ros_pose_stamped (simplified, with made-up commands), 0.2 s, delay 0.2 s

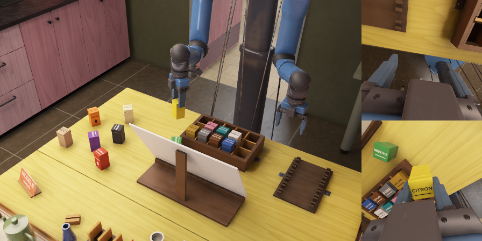R 464 -107 181, 8 2 -100, -48 -88 -6, 44. L 300 341 127, 0 0 -100, 0 -100 0, 94. Base. Camera 1581 624 1074, -67 -43 -60, -54 84 0
right_pose: {position: {x: 0.4645, y: -0.1066, z: 0.1812}, orientation: {x: -0.968, y: 0.247, z: -0.038, w: 0.022}}
right_gripper: {position: 0.0436}
left_pose: {position: {x: 0.3004, y: 0.3408, z: 0.1269}, orientation: {x: -1.000, y: 0.001, z: -0.001, w: 0.001}}
left_gripper: {position: 0.0940}
base: {forward: 0.0000, left: 0.0000, turn_left: 0.000}

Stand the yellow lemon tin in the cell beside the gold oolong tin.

right_pose: {position: {x: 0.4386, y: -0.0539, z: 0.1814}, orientation: {x: -0.994, y: 0.097, z: -0.039, w: 0.024}}
right_gripper: {position: 0.0409}
left_pose: {position: {x: 0.3005, y: 0.3406, z: 0.1270}, orientation: {x: -1.000, y: 0.001, z: -0.001, w: 0.000}}
